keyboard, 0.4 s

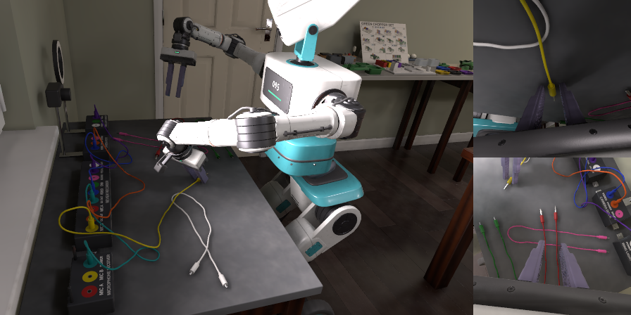R -204 449 1307, -8 91 -41, -98 -1 19, 30. L -67 634 1015, 30 82 49, -85 0 52, 30. Base. Camera 1370, 4 47 88, 100 -9 0

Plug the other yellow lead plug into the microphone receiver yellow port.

L> x27
